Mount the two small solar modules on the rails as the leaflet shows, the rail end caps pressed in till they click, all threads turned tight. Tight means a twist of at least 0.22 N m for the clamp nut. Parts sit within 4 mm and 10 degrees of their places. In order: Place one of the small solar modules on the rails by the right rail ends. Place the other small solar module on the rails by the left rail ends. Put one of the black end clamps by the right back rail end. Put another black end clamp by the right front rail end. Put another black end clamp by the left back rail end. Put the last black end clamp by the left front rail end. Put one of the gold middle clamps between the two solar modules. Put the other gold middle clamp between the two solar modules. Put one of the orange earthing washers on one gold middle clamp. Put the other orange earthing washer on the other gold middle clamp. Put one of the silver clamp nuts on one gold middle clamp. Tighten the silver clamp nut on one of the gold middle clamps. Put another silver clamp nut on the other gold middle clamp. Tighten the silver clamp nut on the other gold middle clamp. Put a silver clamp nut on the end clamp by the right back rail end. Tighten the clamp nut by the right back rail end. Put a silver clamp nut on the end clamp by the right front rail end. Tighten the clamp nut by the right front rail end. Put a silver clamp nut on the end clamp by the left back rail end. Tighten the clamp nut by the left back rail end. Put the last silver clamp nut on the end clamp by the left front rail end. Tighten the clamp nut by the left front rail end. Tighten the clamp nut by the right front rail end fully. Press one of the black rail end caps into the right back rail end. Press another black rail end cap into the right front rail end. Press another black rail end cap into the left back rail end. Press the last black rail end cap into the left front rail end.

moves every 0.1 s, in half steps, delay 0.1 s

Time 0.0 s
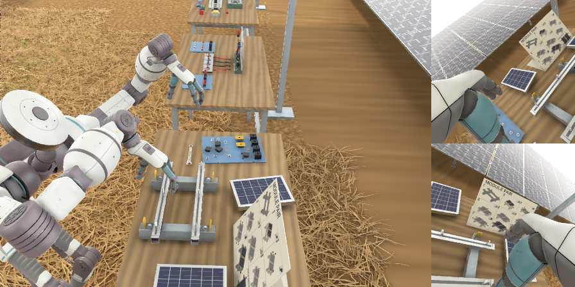C535 R457739527499600500593501462119t521486652i530630654m506630655e389700430 L474717645500600499407500538119t521514652i530370654m506370654e405746716

hold
R500496500 L500498500
R500488500e512514500 L498488500e498490500
R498476500e520518502 L498476502e498478502
R498466500e520508502 L498464502e496466501
R498458500e515494505 L498458500e493454503
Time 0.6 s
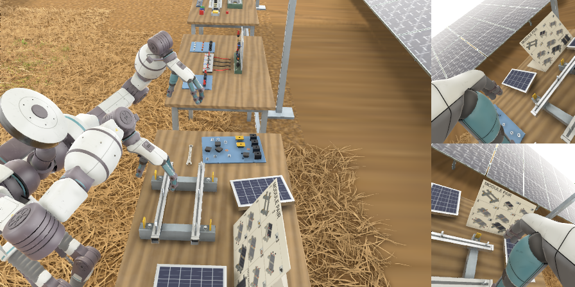C535 R457734527499600500593501462119t521486652i530630654m506630655e392702431 L474712645499600499408500538119t521514652i530370654m506370654e405742716

R500450502e513488506 L498448500e491446503
R500442502e513484508 L500442500e489438502
R500446500e509478508 L500444502e489442502
R500450498e505474507 L500452500500500498500e491448503
R500458500e503476505 L500460500e493458503
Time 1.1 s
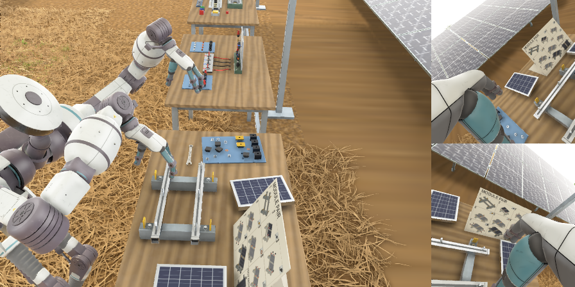C535 R456721527499600500593501463119t521486652i530630654m506630655e395698432 L473699645499600499408500538119t521514652i530370654m506370654e403729717

R500462500498500498500e503476505 L500460500e493458503
R500456500e503472505 L500454500e493450503
R500452502e503470507 L500452500e491446503
R498454502e503470507 L500454500e491450503
R498458500e501472504 L500456502e491454503
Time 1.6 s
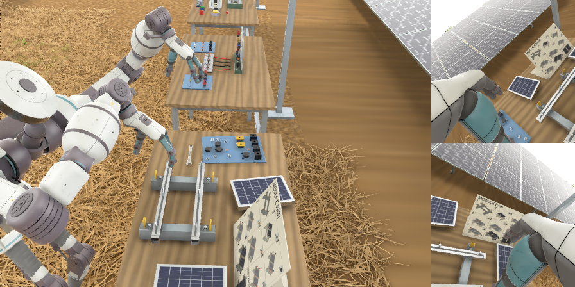C535 R456708527500600499593499463119t521486652i530630654m506630655e395690434 L473686645500600499408501538119t521514652i530370654m506370654e400714717

R500454500e499468506 L500456500e491452504
R502460500e499470506 L500460500e491454504
R500456500e499468506 L498456500e489450504
R500454500e499470506 L498454502e487446506
R498454500e497468506 L500454502e485444505
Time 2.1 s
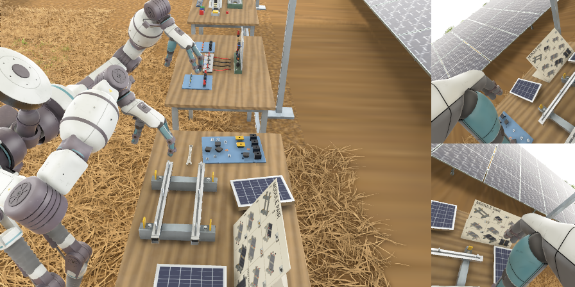C535 R456696527500600499593499463119t521486652i530630654m506630655e395681435 L473675645500600500408500538119t521514652i530370654m506370654e398700718

R500458500e497470508 L500456500e485446505
R500464500e497476506 L500462500e485450505
R500466500e497480508 L500468500e485454505
R502472498e495482507 L502472498e484456507
R504478499e493486507 L504478499e484458507
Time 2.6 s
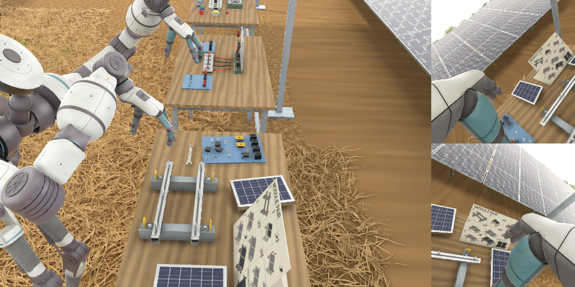C535 R456687527501600499593499463119t521486652i530630654m506630655e394676437 L473666645500600499408501538119t521514652i530370654m506370654e394689719

R502494498502500502500e499504506 L504490499500500502500
R502504498e507520505 L504500499
Re509518506
R504496501
hold
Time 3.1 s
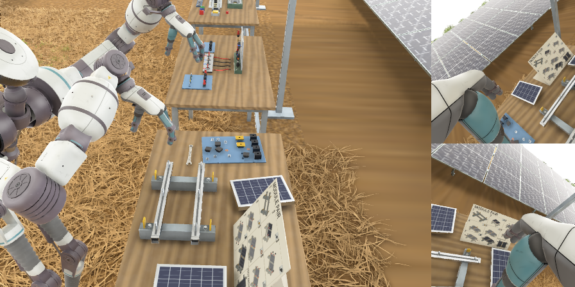C535 R457686527499600500593501463119t521486652i530630654m506630655e395677438 L474664645499600499408500538119t521514652i530370654m506370654e392682720

L496498501
B500500502
B500500512
B499501527
R500498502 B499501544
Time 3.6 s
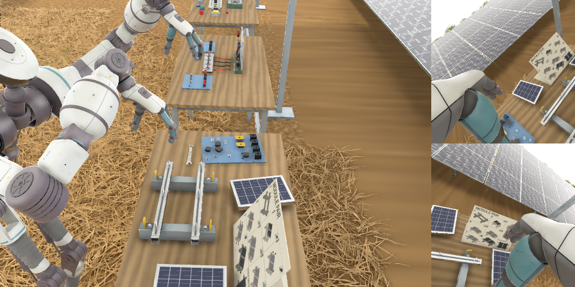C535 R458686530500600500594501465119t521486652i530630654m506630655e396677439 L472664648499600500407500536119t521514652i530370654m506370654e390683721

B498502558
B498502567
B498502570
B498502568
B499502561
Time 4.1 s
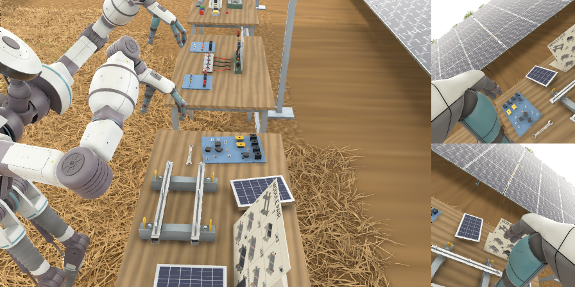C535 R462686565499600500599501486119t521486652i530630654m506630655e420677460 L450664684500600499401500515119t521514652i530370654m506370654e357683735

B499501549
B499500534
B499500516
hold
hold
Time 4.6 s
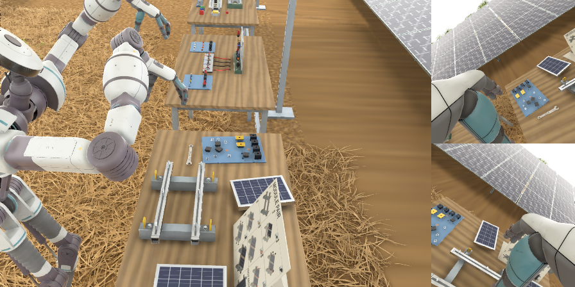C535 R460686585500600499600500499119t521486652i530630654m506630655e435677479 L433664701500600499400500502119t521514652i530370654m506370654e329683741

hold
hold
hold
hold
hold
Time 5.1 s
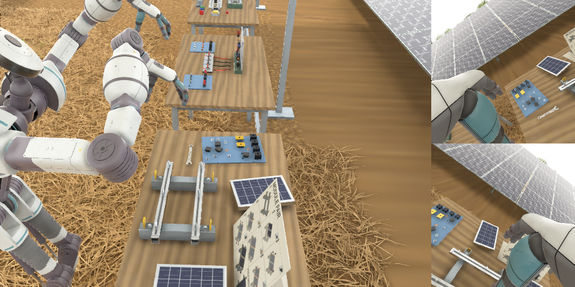C535 R460686584500600500600500499119t521486652i530630654m506630655e435677479 L433664701500600499400500502119t521514652i530370654m506370654e330682741

hold
hold
hold
hold
Ri501500500
Ri502500500m501500500
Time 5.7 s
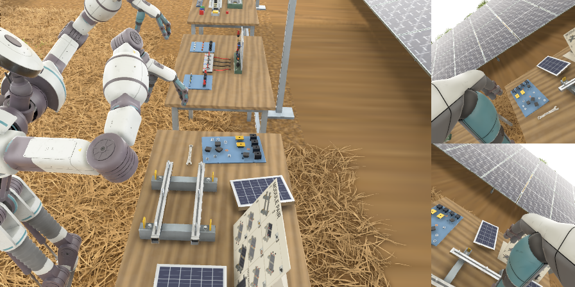C535 R461686584500600500600500499119t521486652i530630654m506630655e435677479 L433664700500600499400500502119t521514652i530370654m506370654e330682741

Ri503500500m503500500
hold
hold
hold
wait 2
R503504484501504504500t500502501i501495501m500497500e490488476
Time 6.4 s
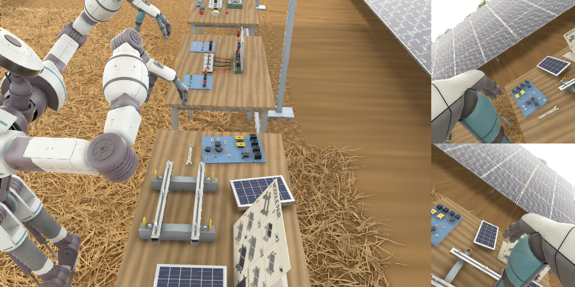C535 R461686584500600500600500499119t521486652i533629654m509630655e435677479 L433664700500600499400500502119t521514652i530370654m506370654e330682741

R509508463504508509500t500506501i501491501m500494500e478476451
R516512432507514516500t500509501i500489500m500491500e462466420
R523520409511518520500t500511501i500490500m500490500e445458399
R525524393514522523500t500511501i500490500m500489500e431454388
R525528387514524525500i500490500m500489500e428464393
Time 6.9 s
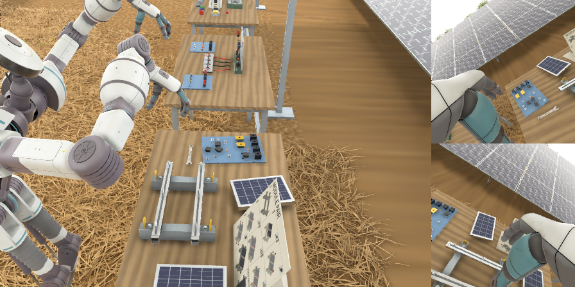C535 R464691567486599508598515486096t522499655i534613655m509617654e424668458 L433664700500600499400500502119t521514652i530370654m506370654e330683741

R524530389516526525500i500490500m500489500e436494405
R526536391514526525500t500501498i500490500m500490500e450530418
R528542391514526523500t500505499i500489500m500490500e455548425
R528544391514526523500t500508500i500489500m500489500e454546431
R526544391513526521500t500510500i500489500m500489500
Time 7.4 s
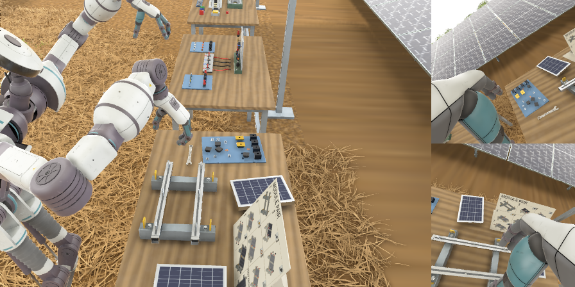C535 R470700539469591526586539468071t522507653i534596655m509600655e409674436 L433664701500600499400500502119t521514652i530370654m506370654e330683741

R522548392513526521500t500511500i500495500m501489500
R519552394513528519500t500510500i500497500m501495500
R521554396513528519500t500510500m500497500
R522556398513528517500t500505500e451534455
R522558398511528516500t500508499i500494499m500494499e449530456
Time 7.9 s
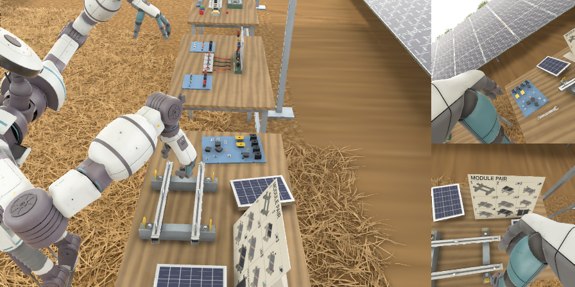C535 R475712514462582544570556456049t522521654i534590655m509590655e399684425 L433664700500600499400500502119t521514652i530370654m506370654e330683741

R520560398512528514500t500501500i500499500m500499500e450526461
R518562400512528514500t500503500i500501500
R518564402512528514500
R517566404510528514500
R517568406508528512500
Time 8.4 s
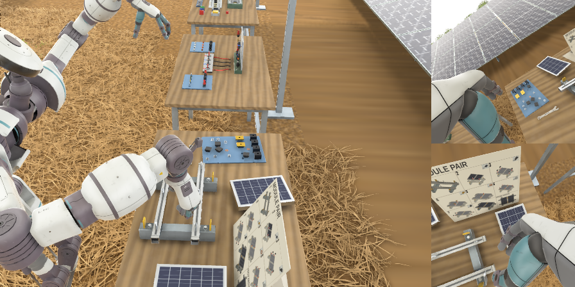C535 R480729486466569563546571447043t522526653i534589654m509589654e385694414 L433664700500600499400500502119t521514652i530370654m506370654e330683741

R517568407508530510500
R515570407508530510500
R515570407508530510500
R516572409508530510500
R516574411508530510500
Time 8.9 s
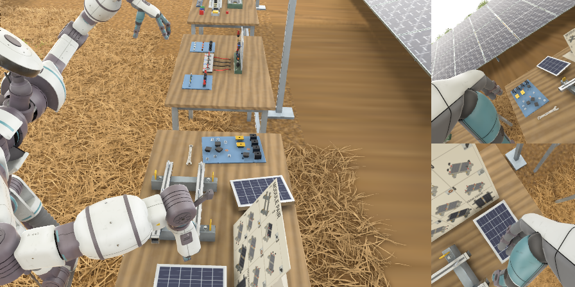C535 R485747463479561576524579444043t522526653i534589654m509589654e377701409 L433664700500600499400500502119t521514652i530370654m506370654e330683741

R514576413507530507500
R513576415505528507500
R513578419505528505500
R512578425503526505500e494518499
R509580441501522504500e498516500
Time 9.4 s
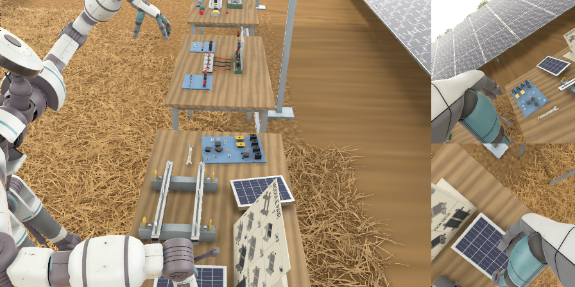C535 R489765443494555583506583445043t522526653i534589654m509589654e375706408 L433664700500600499400500502119t521514652i530370654m506370654e330683741

R507580461502516502500e504520503
R503584482e505526505
R503572494e505522505
R500560500
R500540500
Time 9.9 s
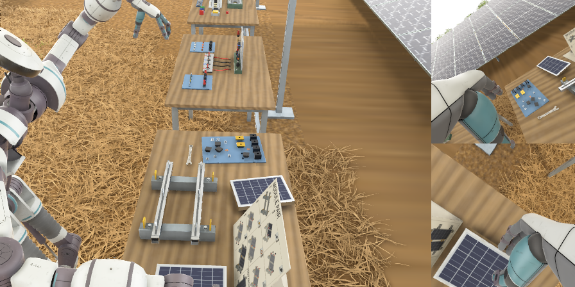C535 R490787436500554584500584446043t522526653i534589654m509589654e376713410 L433664700500600499400500502119t521514652i530370654m506370654e330683741

R500516500
hold
hold
hold
R496506499
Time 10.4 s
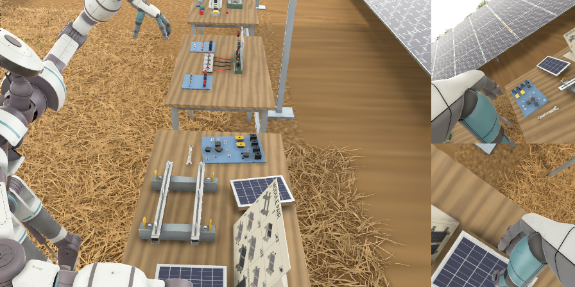C535 R490789436500554584500584446043t522526653i534589654m509589654e376713410 L433664700500600499400500502119t521514652i530370654m506370654e330682741

R494512501
R491528503500502500500
R495540503
R497548506
R501546508
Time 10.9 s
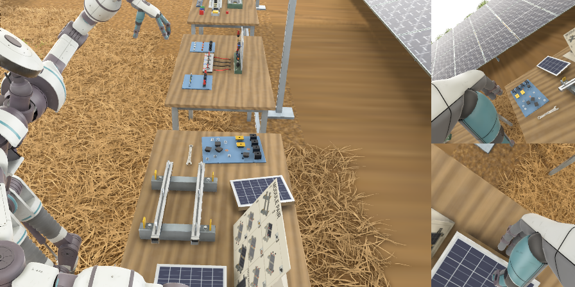C535 R489797436501554584500584446043t522526653i534589654m509589654e375716410 L433664700500600499400500502119t521514652i530370654m506370654e330683741

R501534516
R500520522
R501508531
R500502533
R501502529m500502500
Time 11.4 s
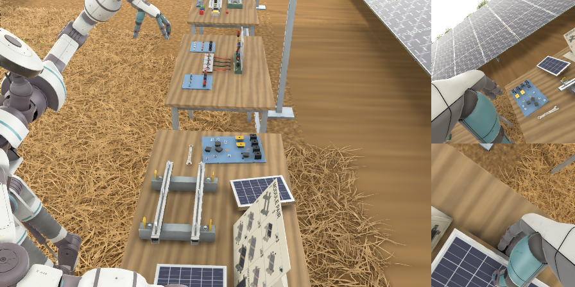C535 R489802442501555584500584445042t522526653i534589654m509588654e376718411 L433664700500600499400500502119t521514652i530370654m506370654e330682741

R501502518e504494501
R501502508m500503501
hold
Rm500503501
Rt500502500i500499500m500500501
Rt500505500i500495500m500496500
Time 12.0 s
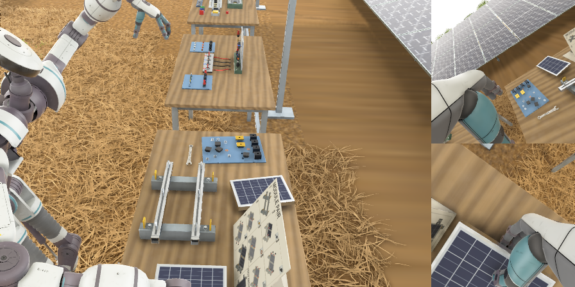C535 R489801445501555584500584445042t522526653i534589654m509588654e376717411 L433664700500600499400500502119t521514652i530370654m506370654e330682741

Rt500505500m500495500
Rt500505500i500495500m500494500
Rt499504500i500495500m500495500 L500500500
Rt499504500i500495500m500495500
Rt500504500i500500501m500500499
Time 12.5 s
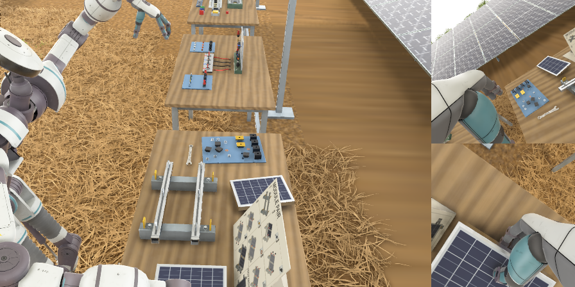C535 R489802445501554584500584446029t521533653i534582655m509582655e376718411 L433664700500600499400500502119t521514652i530370654m506370654e330683741

Rt500505500i500501500
Rt500502499i500497499m500497499
Rt500504499i499494499m500494499
Rt501507498i499493498m500492498
Rt501508498
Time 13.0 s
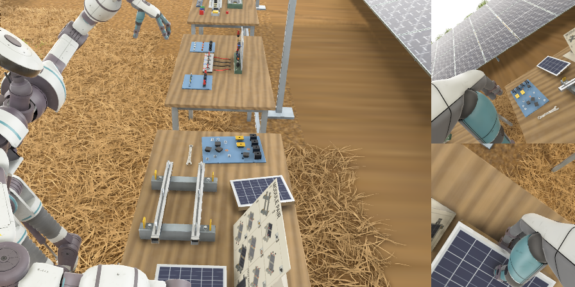C535 R489802445501554584500584446025t521535653i534581655m509580655e376718411 L433664700500600499400500502119t521514652i530370654m506370654e330683741

hold
R500496500508500501500
R500494500516500501500
R500490498527500499500
R501486496535500498500
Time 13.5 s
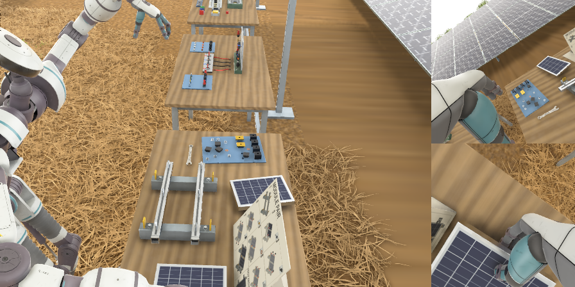C535 R489801445501547588499588453022t522537653i533580654m509580654e377719411 L433664700500600499400500502119t521514652i530370654m506370654e330683741

R499486496539500499500
R498486498539500499500t500505499
R500488498533500500500i500496500m499495499
R500492498524500500500
R500494500514500501500
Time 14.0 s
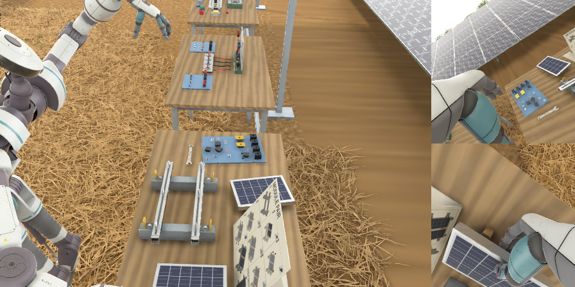C535 R489796445501518598500598482019t522539652i533578654m509578654e378725413 L433664700500600499400500502119t521514652i530370654m506370654e330683741

hold
Rt500505499
hold
Rt500509498i499495499m500494498
Rt501521493i498489496m500488495
R500496500t503534485i497482493m499481491
R500490500502500500500t504535485i498481493
R498478500504500499500t504536485i498480493m498479491
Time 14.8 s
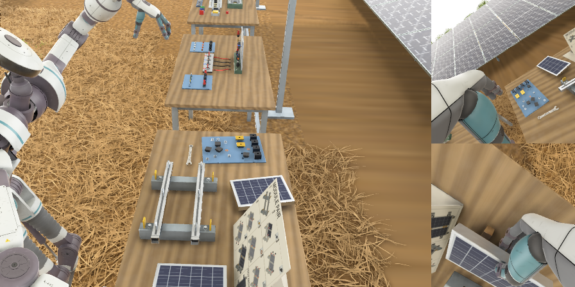C535 R489796445501514599500599486016t521541652i533577654m509577654e379726414 L434664700500600499400500502119t521514652i530370654m506370654e330683741

R498460500508500499500
R498444500510500500500t504536484i497481493m498480491e499482492
R500426500514498501500t504538483m499482492
R498414500516498499500
R498410502518500499500
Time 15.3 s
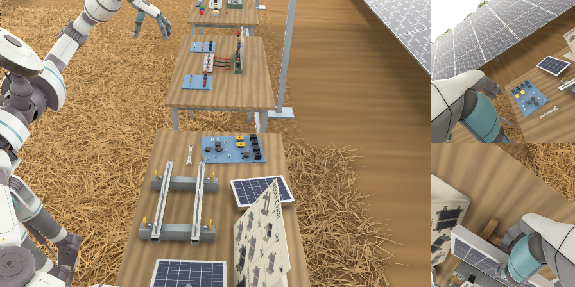C535 R489785445501508600500600492016t521539653i533576654m508576653e378723413 L434664700500600499400500502119t521514652i530370654m506370654e330682741

R498410502520500500500
R497414506518500499500
R496420511516500499500e492480490
R493436529514498501500
R490452545512498500500
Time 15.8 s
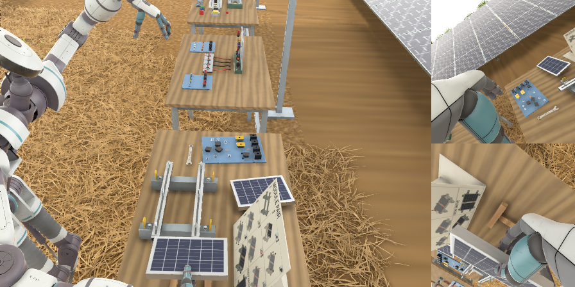C535 R488760446501494600500600506016t521539653i533576654m509576653e374717410 L434664700500600499400500502119t521514652i530370654m506370654e330682741

R486472565
R482486576506500501500
R480496586
R480498588
R480498590e483496493
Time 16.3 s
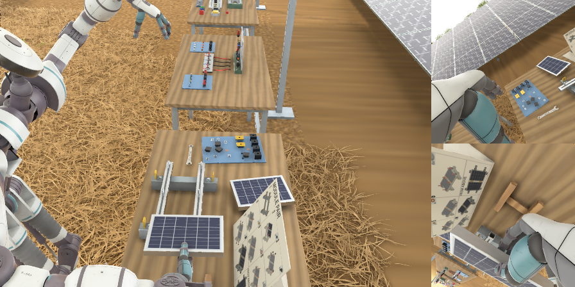C535 R485755463501491600500600509016t521539653i533576654m509576653e369717407 L433664700500600499400500502119t521514652i530370654m506370654e330683741

R479500592e487494494
R480500590
R480500590
R482496588502502498500
R480498590
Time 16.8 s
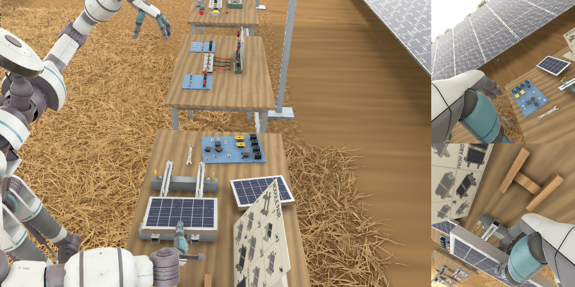C535 R480756486501491600500600509016t521539653i533576654m509576653e367717406 L434664700500600499400500502119t521514652i530370654m506370654e330683741

R480500590
R480500590e511504506
R482500588e515502507
R483500584
R483510572
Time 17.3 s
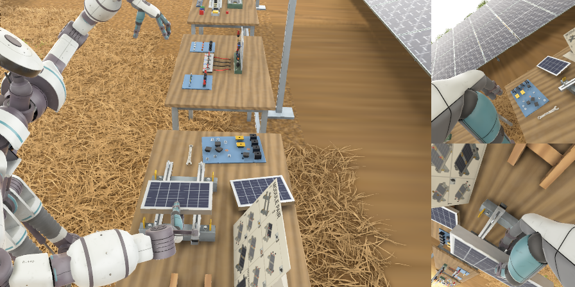C535 R475756512502491600501600509016t521539653i533576654m509576653e369718407 L433664700500600499400500502119t521514652i530370654m506370654e330683741

R488512557
R491524537
R494532521
R496540509
R499540504
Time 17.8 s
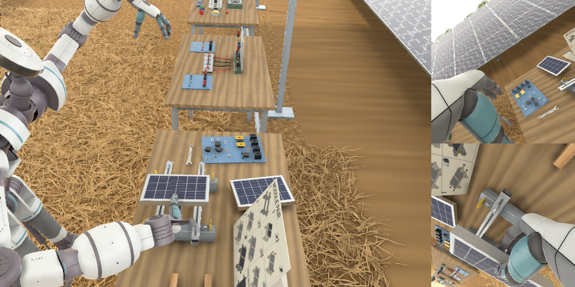C535 R472762523501491600500600509016t521539653i533576654m509576653e372722409 L433664700500600499400500502119t521514652i530370654m506370654e330683741

R500538500504500501500
R498530500
R498520500t503539482i497483494m499483493
R500514500
R500506500
